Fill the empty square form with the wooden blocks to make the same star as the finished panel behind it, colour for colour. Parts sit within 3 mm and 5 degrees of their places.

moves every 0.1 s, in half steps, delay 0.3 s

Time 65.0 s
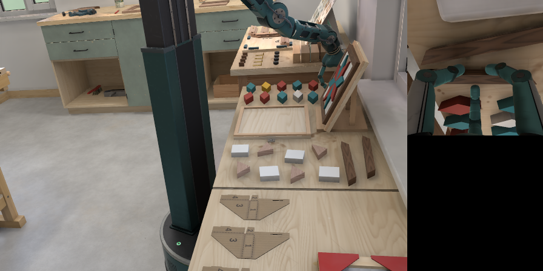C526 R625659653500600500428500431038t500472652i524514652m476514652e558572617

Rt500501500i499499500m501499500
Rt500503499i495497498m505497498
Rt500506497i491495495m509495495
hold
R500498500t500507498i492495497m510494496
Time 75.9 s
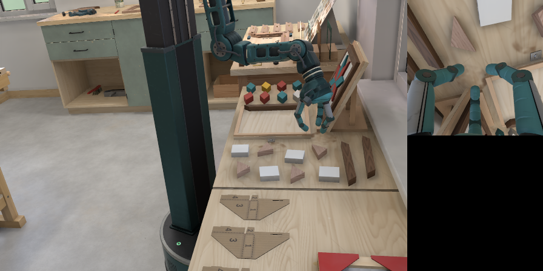C526 R580648531500600501452499588044t500470652i526515652m474515652e521587584

R543514418498514499500
R533514438498512499500
R521514459498508499500
R513512480498504499500
hold
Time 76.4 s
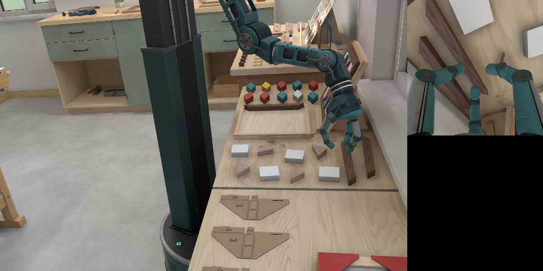C526 R592651505499600501466499594044t500470652i526515652m474515652e541576563

hold
hold
hold
R498512503
R497524505500502500500
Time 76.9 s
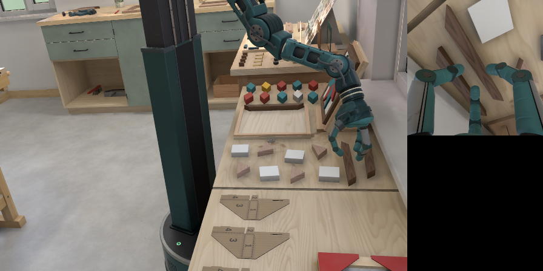C526 R594653501500600500469500595044t500470652i526515652m474515652e544573560

R498528503
R499526502
R500516500
hold
hold
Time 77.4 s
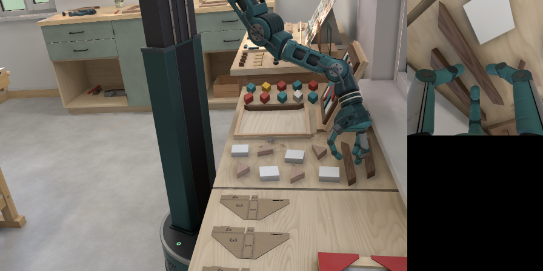C526 R594658502500600500470500595044t500470652i526515652m474515652e545571559

hold
Rt500504500i496498500m504497500
hold
Rt500504500i496497500m504497500
Rt500504500i496497500m504497500
Rt500504500i496498500m504497500
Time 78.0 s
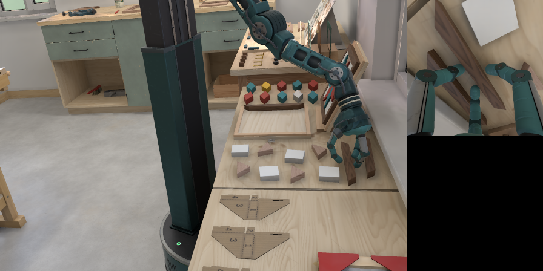C526 R594659502500600500470500595038t500473652i524514652m476514653e546571558

Rt500504500
Rt500501499i496498498m503498498
Rt500504498i492495496m507496496
Rt500506497i490494495m509495495
hold
